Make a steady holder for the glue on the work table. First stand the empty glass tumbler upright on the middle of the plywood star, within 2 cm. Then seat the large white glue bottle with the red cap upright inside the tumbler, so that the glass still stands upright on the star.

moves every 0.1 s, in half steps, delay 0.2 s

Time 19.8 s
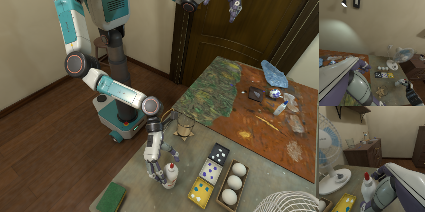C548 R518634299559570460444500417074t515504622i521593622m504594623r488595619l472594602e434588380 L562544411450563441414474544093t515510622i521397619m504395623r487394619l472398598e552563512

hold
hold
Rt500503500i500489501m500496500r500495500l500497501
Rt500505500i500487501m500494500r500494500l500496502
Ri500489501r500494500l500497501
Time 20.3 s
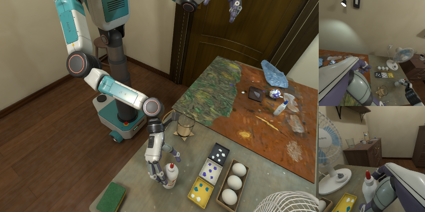C548 R518635298559570460443500418077t515501622i521593622m504594623r488594619l472594603e435588380 L562544411450563441414473544093t515510622i521397619m504395623r487394619l472398598e552563512

Rt500504500i500492500m500495500r500494500
Ri500499500m500495500r500494500l500497501
Rt500503500m500495500r500494500l500496501
Rt500503500m500495500r500495500l500496501
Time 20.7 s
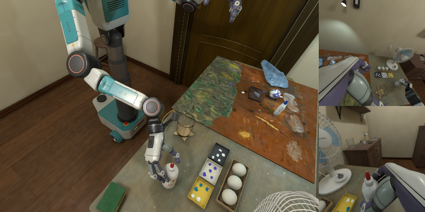C548 R518635298559570459443500418061t515507622i521579623m504587623r488586619l472590604e435588380 L562544411450563441414473544093t515510622i521397619m504395623r487394619l472398598e552563512

Rt500504500m500495500r500495500
Rt500504500m500495500r500495500l500501500
Rt500505500m500495500r500495500
Rt500504500m500501500r500495500l500500501
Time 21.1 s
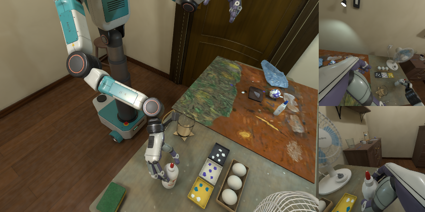C548 R518635298559570460443500418055t515511622i521581623m504581623r488579619l472585605e435588380 L562544411450563441414473544093t515510622i521397619m504395623r487394619l472398598e552563512

Rt500504500r500496500l500497501
Rt500504500r500495500l500496501
Rt500500499i500498500m500499500r500501500l500495501
Rt500509498i500493500m500496500r500501500l500493501
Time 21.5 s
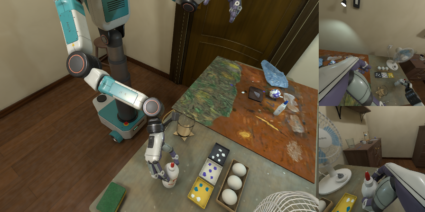C548 R518635298559570460443500418051t515515622i521581623m504581623r488574619l472586605e435588380 L562544411450563441414473544093t515510622i521397619m504395623r487394619l472398598e552563512

Rt501518496i500489499m500494499l500494501
Rt502523495i500487499m500493499r500498500
Rr500497500
R499486501t501522494i499485498m500491498l500498501e493494493
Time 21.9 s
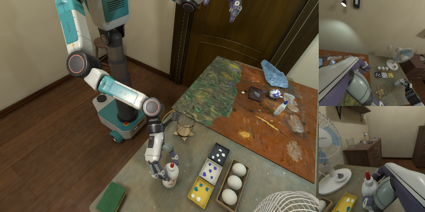C548 R518635298559570460443500418046t515518621i521578623m504579623r488574619l472577607e435588380 L562544411450563441414473544093t515510622i521397619m504395623r487394619l472398598e552563512

R501466504t501523494i499484498r500497499l500497501e485490487
R506444514500496500500r500496499e479492487
R511430531500490500500e472494488
R517426548500488500500e470494490 L499498501
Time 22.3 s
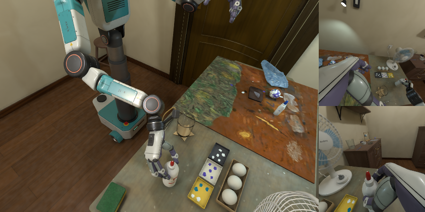C548 R518632299559570459443500418045t515519622i521578623m504579623r487573619l472575608e434587379 L562544411450563441414473544093t515510622i521397619m504395623r487394619l472398598e552563512

R521434564500486500500e476498493
R526444572500486500500e484502498
R529450578500486500500e491504503
R530458585500484500500e497506506
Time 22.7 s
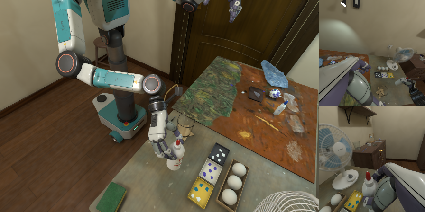C548 R523616311562570465452500413045t515518622i521577623m504579623r487573619l472574608e428586377 L562544411450563441414473544093t515510622i521397619m504395623r487394619l472398598e552563512

R532468587500486500500e501508507
R532474587500486500500e507510510
R532476587501486499500e513512513
R532482589501486499500e515512516
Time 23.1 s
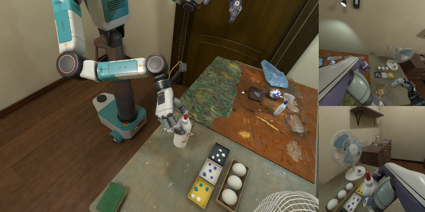C548 R529608330566570472461500408045t515518622i521577623m504578623r487573619l472574608e427587378 L562544411450563441414473544093t515510622i521397619m504395623r487394619l472398598e552563512

R530488585499486499500t503524494r501498500e517512517
R528492577500488500500e517512517
R522496562500490500500e517510514
R515498544500492500500e511508509
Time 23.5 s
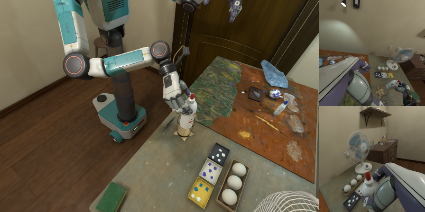C548 R536605347568570478470500405045t515518622i521577623m504578623r487573619l472574608e431590381 L562544411450563441414473544093t515510622i521397619m504395623r487394619l472398598e552563512

Re504504504
R500498503
hold
hold
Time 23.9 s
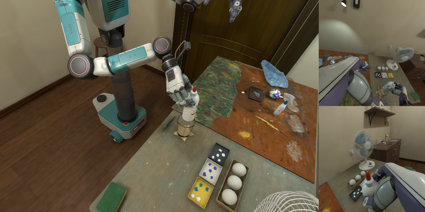C548 R539605356569570482475500403045t515518622i521577623m504578623r488573619l472574608e433592384 L562544411450563441414473544093t515510622i521397619m504395623r487394619l472398598e552563512

R496518501
R493542501
R493556501
R497558500e490512510
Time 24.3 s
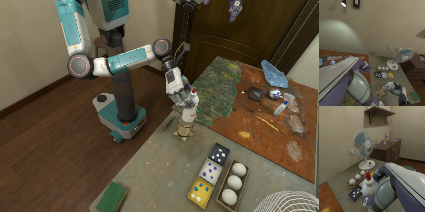C548 R539608356569570482475500403045t515518622i521577623m504578623r488573619l472574608e433592384 L562544411450563441414473544093t515510622i521397619m504395623r487394619l472398598e552563512

R499558501e493510510
R500554500e496510513
R499548501e497510511
R499538501e498508510
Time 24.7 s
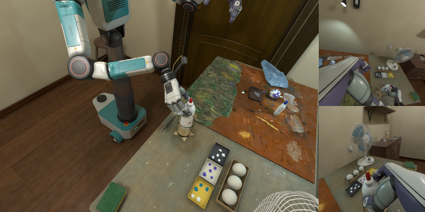C548 R539621356569570482475500403045t515518622i521577623m504578623r488573619l472574608e430595387 L562544411450563441414473544093t515510622i521397619m504395623r487394619l472398598e552563512

R499528501e499506507
R499518501
R497510500
hold
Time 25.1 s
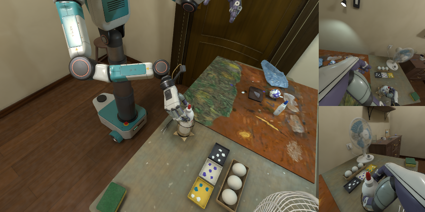C548 R539630356569570482475500403045t515518622i521577623m504578623r488573619l472574608e430597389 L562544411450563441414473544093t515510622i521397619m504395623r487394619l472398598e552563512

hold
R499500501t501512498i500493500m500496500r500499500
Rt499500500i499500500m500501500r500501500
Rt500499500i500501500l500501500
Rr500501500
